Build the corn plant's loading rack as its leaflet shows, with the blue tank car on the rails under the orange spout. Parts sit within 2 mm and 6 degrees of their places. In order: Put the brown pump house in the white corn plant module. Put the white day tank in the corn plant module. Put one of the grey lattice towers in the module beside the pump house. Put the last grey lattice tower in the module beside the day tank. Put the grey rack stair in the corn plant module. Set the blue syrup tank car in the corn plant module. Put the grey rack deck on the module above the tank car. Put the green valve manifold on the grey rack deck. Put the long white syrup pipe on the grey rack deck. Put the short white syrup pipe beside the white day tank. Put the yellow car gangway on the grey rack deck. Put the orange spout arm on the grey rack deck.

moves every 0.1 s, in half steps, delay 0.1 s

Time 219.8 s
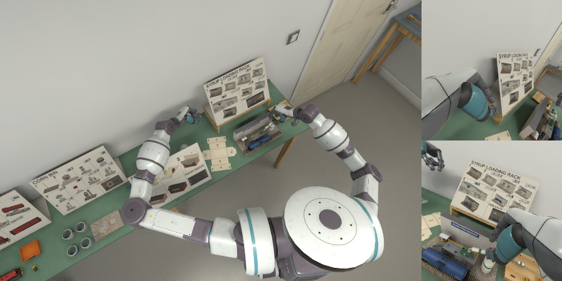C565 R583840443470595495445487582006t521539653i523578655m508554593e690824346 L467813432570571508511500401000t522456653i524428655m509445593e407772290

hold
R507496512501500493500t500497501i500502500
R513492525500502487500t500495501i499504500
R522486541500504479500t500496500
R527486549499506473500i500502500
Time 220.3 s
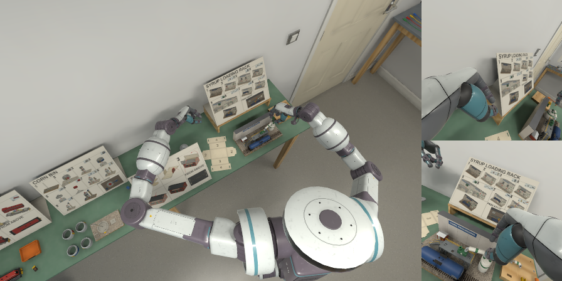C565 R584840445474597495445489583009t521537653i523579655m508554593e690822349 L467813432570571508511501401000t522456653i524428655m509445593e407772290

R530486561501506468500
R532494564502506465500
R533516566502506465500
R533540566502508465500
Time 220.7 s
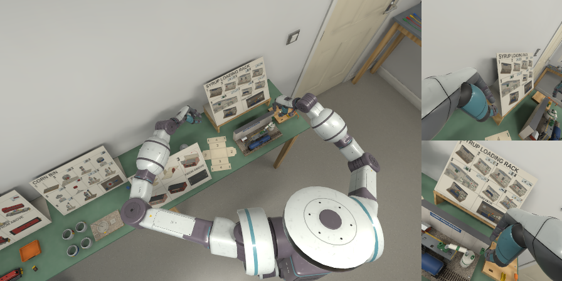C565 R592838458497600496447502585012t521535653i523581655m508554593e683812361 L466813432570571508511500401000t522456653i524428655m509445593e407772290

R531562563502508465500
R529572559503506467500
R526572552503504471500
R523566547503504476500e467494520
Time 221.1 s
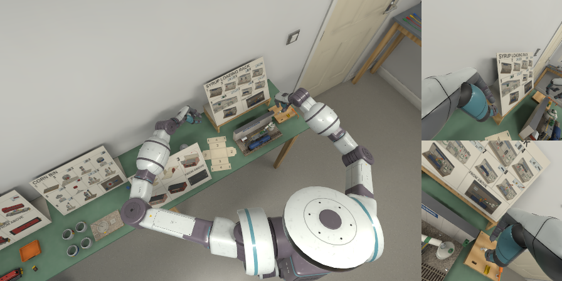C565 R600850471520598495453514587013t521535653i523581655m508554593e675810367 L466813432570571508511500401000t522456653i524428655m509445593e407772290

R517550536503504480500
R512536523503502485500
R506520511
hold
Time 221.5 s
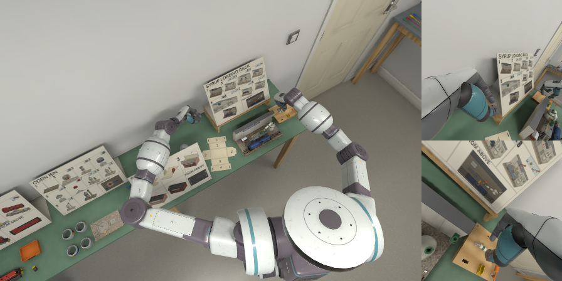C565 R604859477531595496456518588013t521535653i523581655m508554593e671809369 L466813432570571508511501401000t522456653i524428655m509445593e407772290

hold
hold
hold
hold
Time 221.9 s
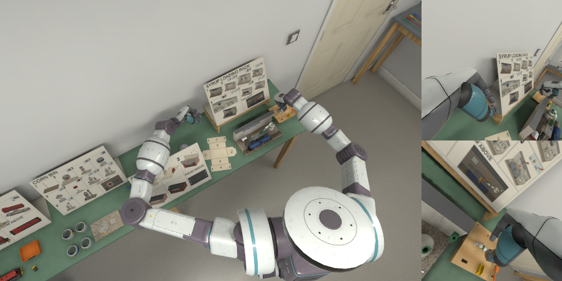C565 R604860477532595496456518588013t521535653i523581655m508554593e670810369 L467813432570571508511501401000t522456653i524428655m509445593e407772290

R499514498
R501528497
R503534496
R504528498500502500500
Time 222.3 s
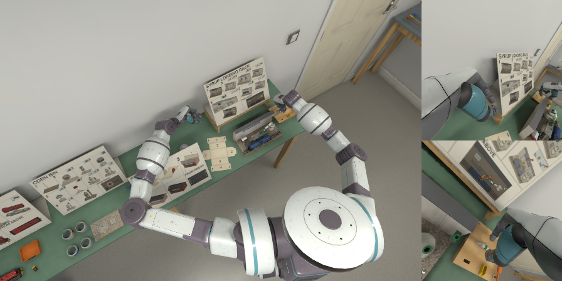C565 R604864477532595496456518588013t521535653i523581655m508554593e670811369 L466813432570571508511500401000t522456653i524428655m509445593e407772290

R503526496
R503526496
R504516498
hold
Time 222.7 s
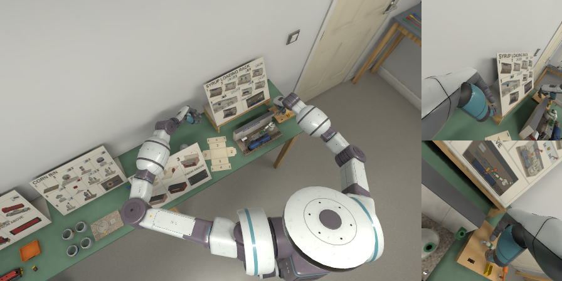C565 R605869476532595496457518588013t521535653i523581655m508554593e670813367 L466813432570571508511500401000t522456653i524428655m509445593e407772290

hold
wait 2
Rt500503500i500497500
Rt500505500i500495500
R500500500
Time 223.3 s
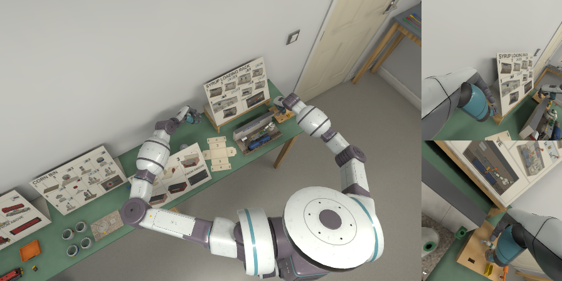C565 R605869476532595496457518588011t521536653i523580655m508554593e670813367 L466813432570571508511501401000t522456653i524428655m509445593e407772290

Rt500504500i500495500
Rt500503500i500495500
Rt500503500i500495500
Rt500504500i501495500
